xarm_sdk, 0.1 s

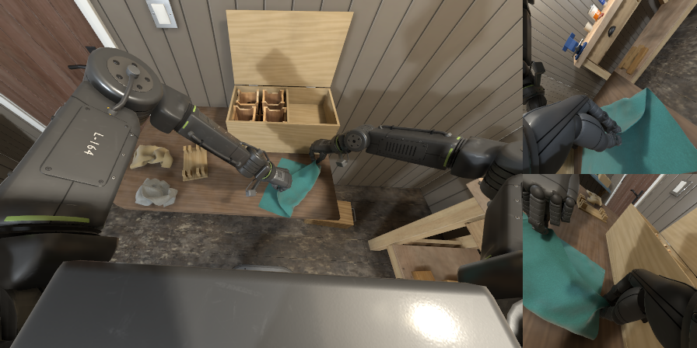R 545 -184 65, 1 -3 -100, 56 83 -1, 0, tips 12 31 105, 20 39 104, 6 40 106, -9 36 47, -18 35 43. L 422 -51 52, 18 -2 -98, 5 100 -1, 0, tips 13 -29 106, 20 -40 105, 7 -42 106, -9 -36 47, -18 -35 43. Base. Head 3 57. Camera 124 2 613, 54 3 -84, 5 -100 0
right.set_servo_cartesian([544.9, -184.4, 64.5, -179.2, 1.4, 145.6])
right.set_gripper_position(0)
right.move_thumb(12.0, 31.4, 105.3)
right.move_index(20.3, 38.9, 104.5)
right.move_middle(5.9, 40.0, 106.2)
right.move_ring(-8.8, 35.8, 47.2)
right.move_little(-18.2, 34.9, 42.8)
left.set_servo_cartesian([422.2, -50.8, 52.0, -179.5, 10.7, 177.0])
left.set_gripper_position(0)
left.move_thumb(12.9, -28.9, 105.8)
left.move_index(20.4, -39.9, 104.8)
left.move_middle(7.2, -42.0, 106.3)
left.move_ring(-8.8, -36.0, 46.7)
left.move_little(-18.2, -34.7, 42.8)
base.move(0.0, 0.0, 0.0)
head.move(2.9, 57.4)

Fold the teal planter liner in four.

right.set_servo_cartesian([543.4, -166.0, 71.6, -177.8, 3.6, 149.2])
right.move_thumb(14.0, 49.7, 98.6)
right.move_index(17.4, 32.3, 101.4)
right.move_middle(3.9, 30.7, 100.9)
right.move_ring(-9.0, 36.1, 47.2)
right.move_little(-17.6, 34.1, 43.4)
left.set_servo_cartesian([406.2, -45.7, 61.5, -178.1, 11.7, 181.3])
left.move_thumb(14.0, -49.7, 98.4)
left.move_index(17.1, -31.5, 101.4)
left.move_middle(4.5, -32.6, 101.5)
left.move_ring(-9.0, -36.3, 46.3)
left.move_little(-17.5, -33.9, 43.5)
base.move(0.2, 0.1, 0.0)
